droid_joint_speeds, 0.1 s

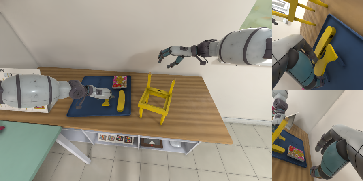R joints 121 37 -127 70 15 47 67, 859 -114 268, 18 51 -84, 9 84 53, 50, tips 21 22 154, 30 93 155, 6 94 154. L joints 102 64 -114 106 75 -10 -48, 704 275 61, 59 6 -81, -12 99 -2, 29, tips 21 -23 153, 22 -90 155, 9 -54 80. Torso joints 497. Base. Head 6 46. Camera 184 9 686, 69 7 -72, 10 -99 0

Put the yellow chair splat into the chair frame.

[0.01, 0.00, 0.00, 0.01, 0.00, -0.01, 0.00, 0.57, 0.000, 0.000, 0.000, 0.000, 0.000, 0.000, 0.000, 0.000, 0.000, 0.26, 0.03, -0.05, 0.20, 0.10, -0.55, -0.70, 0.88, 0.000, 0.000, 0.000, 0.000, 0.000, 0.000, 0.000, 0.000, 0.000, 0.000, 0.000, 0.000, 0.00, 0.00, 0.00]
